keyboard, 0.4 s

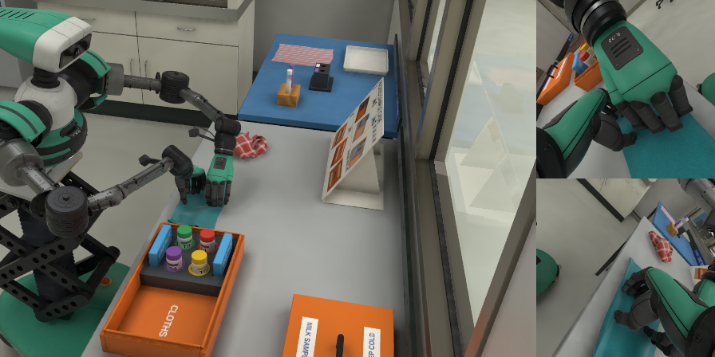R -206 998 1400, 4 100 -1, 16 0 99, 38, tips 15 20 124, 21 74 125, 4 73 125, -13 74 122, -28 76 109. L -123 997 1389, -3 100 0, 15 1 99, 38, tips 15 -20 124, 21 -73 126, 4 -73 125, -12 -74 122, -28 -75 110. Base. Camera 1014, 2 55 83, 100 -4 0

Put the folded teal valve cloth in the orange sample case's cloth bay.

R> f2 x11 thumb 0 5 0 index 0 -7 1 middle 0 -6 0 ring 0 -7 0 little 0 -6 0 L> f2 x12 thumb 0 -6 0 index 0 6 0 middle 0 6 0 ring 0 6 0 little 0 4 0
